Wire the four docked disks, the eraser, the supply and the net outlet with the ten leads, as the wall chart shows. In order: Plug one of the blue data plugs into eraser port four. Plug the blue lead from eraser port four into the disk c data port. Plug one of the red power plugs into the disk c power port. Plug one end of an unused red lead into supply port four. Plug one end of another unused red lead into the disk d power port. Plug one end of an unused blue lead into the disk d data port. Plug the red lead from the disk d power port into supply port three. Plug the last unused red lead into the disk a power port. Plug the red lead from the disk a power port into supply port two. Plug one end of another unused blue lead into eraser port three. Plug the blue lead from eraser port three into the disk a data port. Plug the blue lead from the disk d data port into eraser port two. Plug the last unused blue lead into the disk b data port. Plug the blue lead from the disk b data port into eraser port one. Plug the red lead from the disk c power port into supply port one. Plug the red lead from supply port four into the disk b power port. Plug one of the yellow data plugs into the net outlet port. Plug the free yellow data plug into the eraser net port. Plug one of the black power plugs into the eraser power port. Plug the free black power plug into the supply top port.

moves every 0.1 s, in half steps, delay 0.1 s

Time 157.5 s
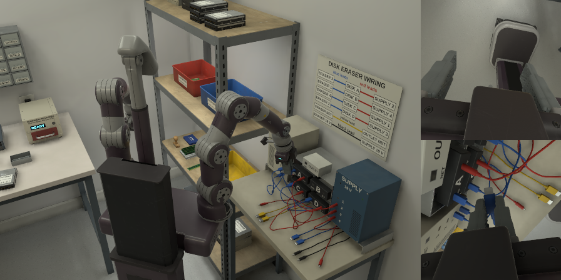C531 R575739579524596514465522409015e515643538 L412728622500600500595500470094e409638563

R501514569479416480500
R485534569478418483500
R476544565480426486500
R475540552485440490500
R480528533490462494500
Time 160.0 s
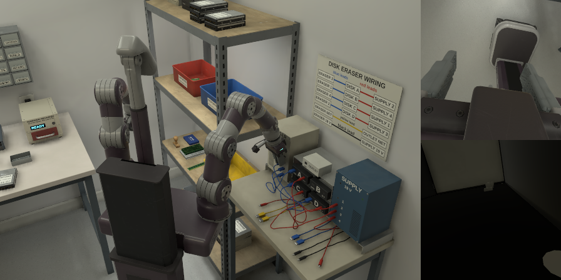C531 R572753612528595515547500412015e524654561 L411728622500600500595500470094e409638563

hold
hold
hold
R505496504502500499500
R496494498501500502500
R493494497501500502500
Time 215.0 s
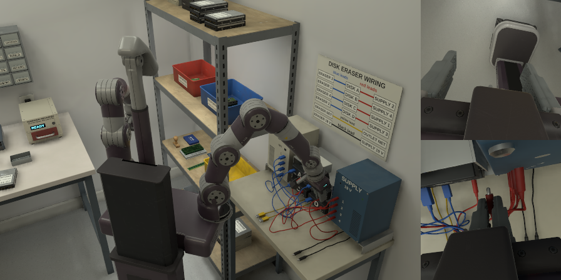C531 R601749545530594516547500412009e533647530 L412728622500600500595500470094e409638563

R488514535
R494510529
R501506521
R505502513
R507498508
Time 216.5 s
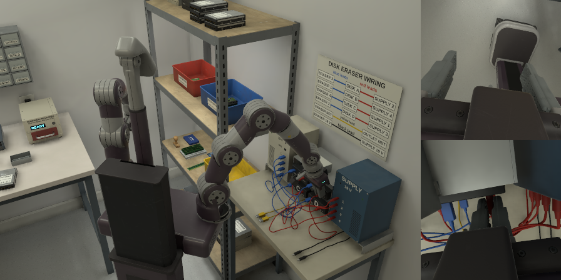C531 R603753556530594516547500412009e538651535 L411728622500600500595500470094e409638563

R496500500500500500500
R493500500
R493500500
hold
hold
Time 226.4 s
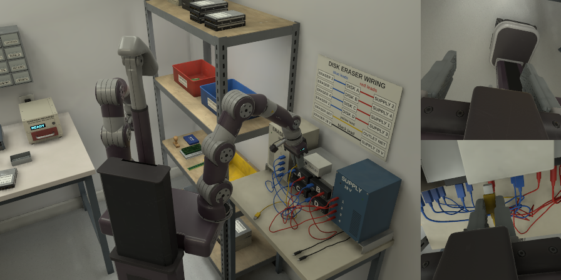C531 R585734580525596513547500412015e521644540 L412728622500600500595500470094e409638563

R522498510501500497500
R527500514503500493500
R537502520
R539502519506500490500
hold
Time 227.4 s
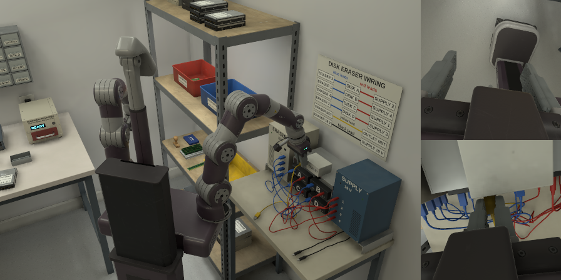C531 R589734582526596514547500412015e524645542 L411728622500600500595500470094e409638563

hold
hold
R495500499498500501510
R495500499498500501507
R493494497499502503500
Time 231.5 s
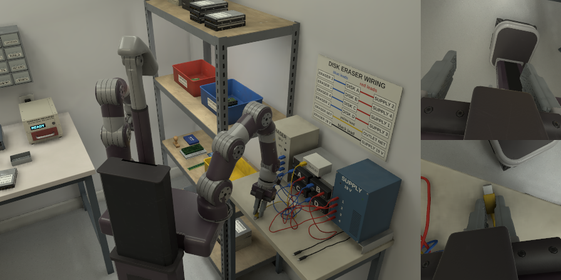C531 R542785564478594474417495555015e539665564 L412728622500600500595500470094e409638563

hold
R499494498
R499470498503498498500
R498446497509492492500
R499442494523474477500
R503450493536452467500
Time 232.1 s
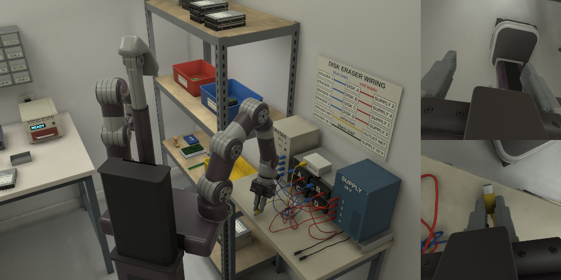C531 R543778564483596478414496551015e535660560 L412728623500600499595500470094e409638563

R511446503532432472500
R521434516519420482500
R528424528508412490500
R530422531501412495500
R534418531499412491500
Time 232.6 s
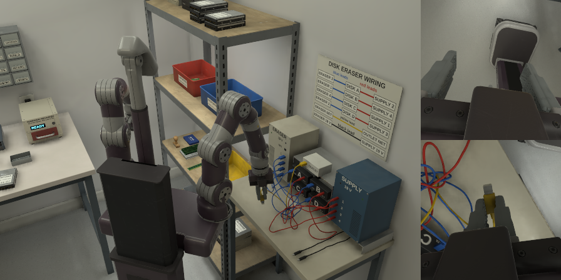C531 R547762567508600498401508487015e518646545 L412728622500600499595500470094e409638563

R537418531499412487500
R540424532498412485500
R543434537495412484500
R546446547493412483500
R544458555490412483500
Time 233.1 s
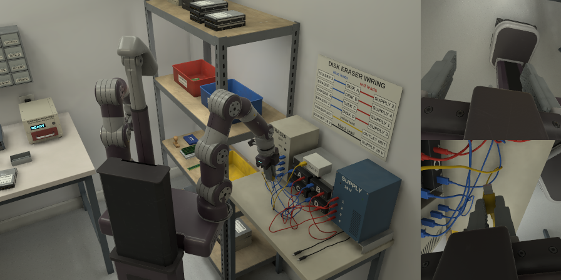C531 R556745575517598506435516426015e509641537 L412728622500600500595500470094e409638563

R540466560488412484500
R539468563485412483500
R534470561485416483500
R533470560485418483500
R524476548486430485500
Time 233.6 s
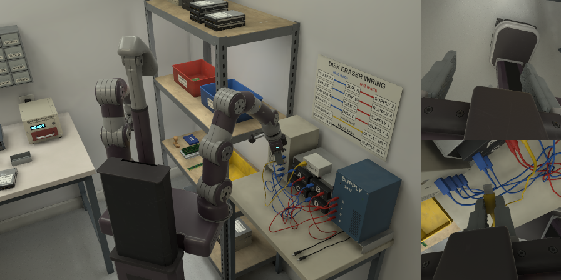C531 R567735592525596512517508402015e513642542 L412728622500600500595500470094e409638563

R519482535490448487500
R509490520496472493500
R503494505499490498500
R499498498
hold
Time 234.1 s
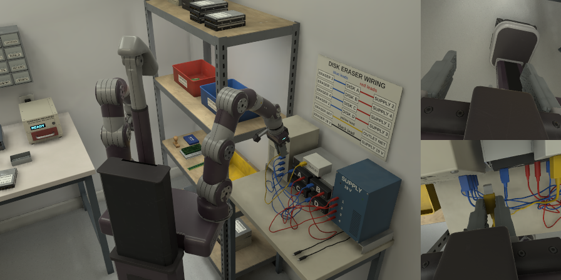C531 R571732599527595514547500412015e515643545 L412728622500600500595500470094e409638563

hold
hold
R498498497
hold
hold
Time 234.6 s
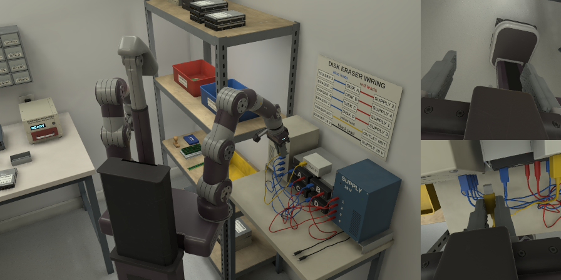C531 R571732599527595514547500412015e515643545 L412728622500600499595500470094e409638563

hold
R499500498
hold
R498502504
R492506518
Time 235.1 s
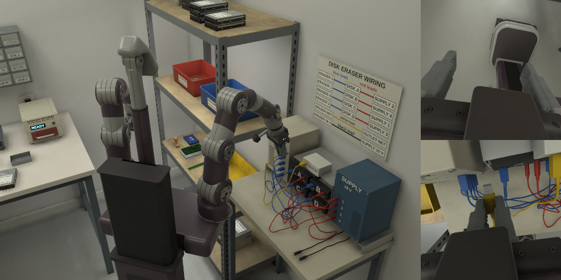C531 R571732599527595514547500412015e515643545 L412728622500600499595500470094e409638563

R487512533502500499500
R485514541
R488514542
R494510536
R501506525
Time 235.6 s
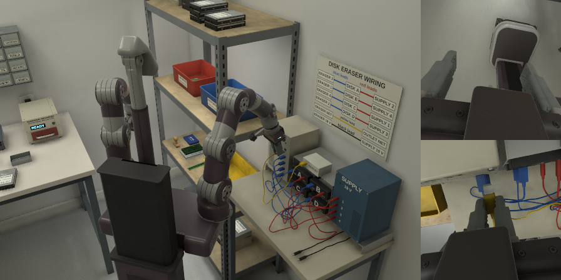C531 R568736608527595514547500412015e517645551 L412728623500600500595500470094e409638563

R505502513502498499500
R508498505
R511498503
R512498505
R518498508
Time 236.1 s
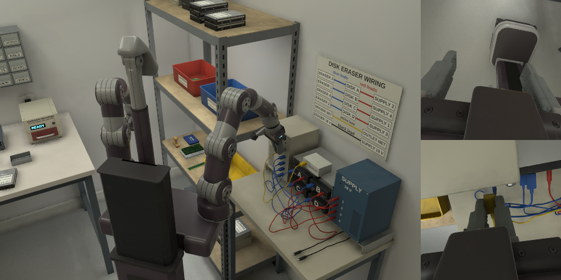C531 R570737611528595515547500412015e519646554 L412728622500600500595500470094e409638563

R522498510501500497500
R530502515503500493500
R527502514505500492500
R523502512505500492500
hold
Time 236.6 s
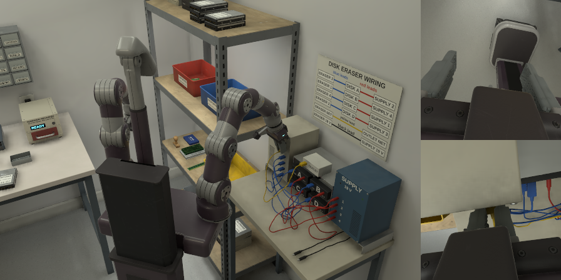C531 R573736613529595515547500412015e521648556 L411728622500600500595500470094e409638563

R520500509504500495500
hold
hold
R507500503502500499500
R496498498500500500500
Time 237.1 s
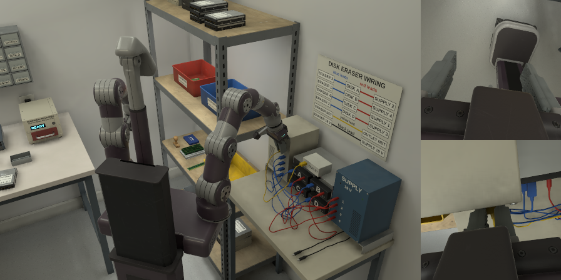C531 R573736613529595515547500412015e521648556 L411728622500600500595500470094e409638563

R493498497500500500500
hold
R495498496
hold
R496498498500500500500
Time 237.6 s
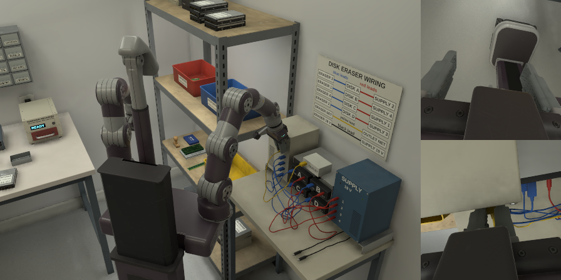C531 R573736613529595515547500412015e520647555 L412728623500600499595500470094e409638563

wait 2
R496496498
R496496498500500500510
R496498498500500500507
R496496498
R487478489502506503500
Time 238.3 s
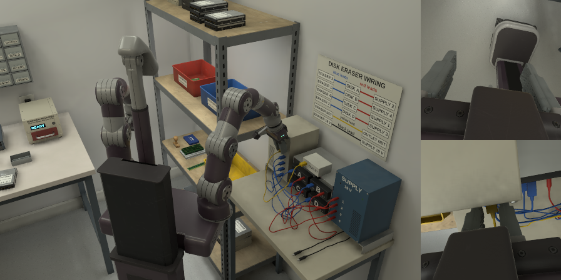C531 R573736613529595515547500412022e520647555 L412728622500600499595500470094e409638563

R474454476503514505500
R461438453511538510500
R453438433515566514500
R457452416520584518500
R468472407519590521500
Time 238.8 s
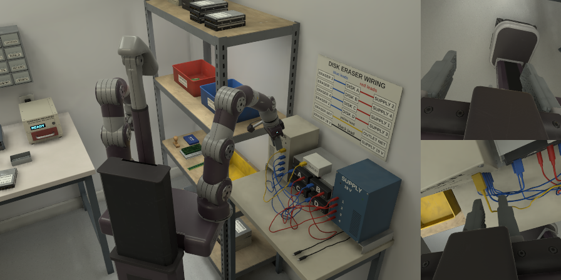C531 R566725604527595514522508403022e512642545 L412728622500600499595500470094e409638563

R484496398518592522500
R498516394517590520500
R505530390514588520500
R510538392512584516500
R516542393509584515500
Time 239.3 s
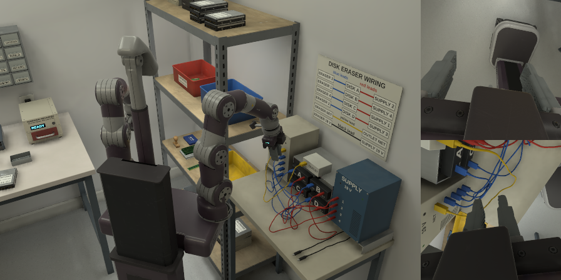C531 R562725579520597512445521419022e504639531 L412728622500600499595500470094e409638563

R517546395507584517500
R517548395506584518500
R518550394504586519500
R522548396500588519500
R523548398497588518500
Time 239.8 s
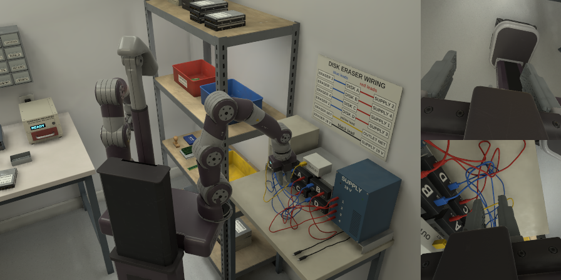C531 R567737552511599507403513481022e507640529 L412728622500600499595500470094e409638563

R526550399492590518500
R528552398491592520500
R529556399486590520500
R529560404482588517500e600534476 Le500500500
R523568414478578518500
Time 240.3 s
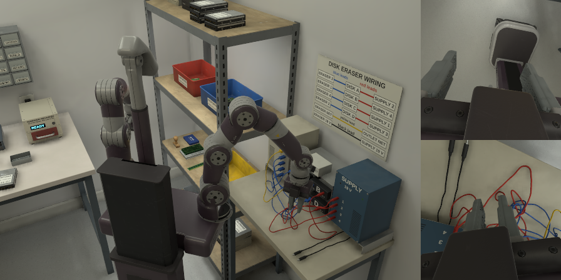C531 R574750527495600499418497556022e527645527 L412728622500600499595500470094e409638563

R514582426475566520500
R502594448476542521500
R490600471480518521500
R486590488487504517500
R488572495
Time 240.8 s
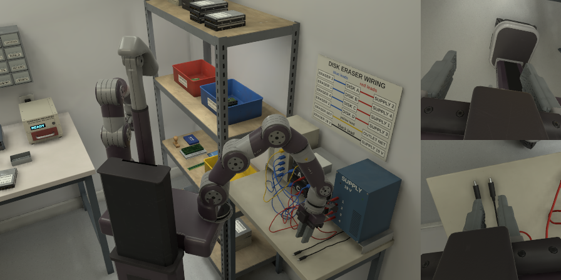C531 R577772511473596487453499588022e552660522 L412728622500600500595500470094e409638563

R495542499497500502500
hold
hold
hold
hold
